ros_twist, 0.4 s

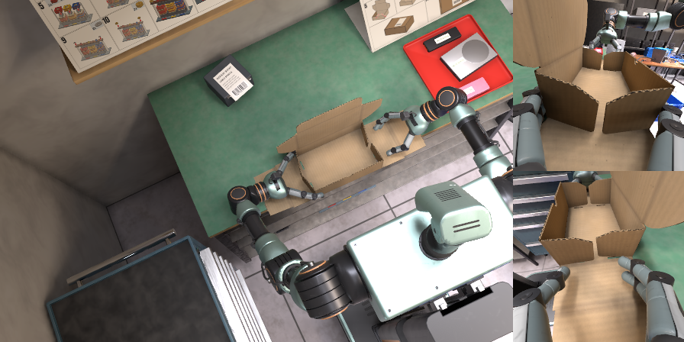R 444 -150 862, 9 80 -60, 99 -11 0, 73, tips 0 -51 146, 12 36 149, -12 42 147. L 454 109 853, 1 -98 -19, -100 -2 4, 126, tips 0 86 138, 12 -79 144, -12 -80 143. Base. Camera -18 260 2571, 30 0 -95, -41 -90 -13

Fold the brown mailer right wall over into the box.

right_twist: {linear: {x: -0.103, y: -0.102, z: 0.036}, angular: {x: 0.46, y: -0.34, z: -0.75}}
right_gripper: {position: 0.069}
right_thumb: {thumb_x: 0.000, thumb_y: 0.013, thumb_z: 0.000}
right_index: {index_x: 0.000, index_y: 0.005, index_z: -0.002}
right_middle: {middle_x: 0.000, middle_y: 0.000, middle_z: 0.000}
left_twist: {linear: {x: -0.001, y: 0.000, z: 0.000}, angular: {x: 0.00, y: 0.00, z: 0.00}}
left_gripper: {position: 0.126}
left_thumb: {thumb_x: 0.000, thumb_y: 0.000, thumb_z: 0.000}
left_index: {index_x: 0.000, index_y: 0.000, index_z: 0.000}
left_middle: {middle_x: 0.000, middle_y: 0.000, middle_z: 0.000}
cmd_vel: {linear: {x: 0.000, y: 0.000}, angular: {z: 0.000}}
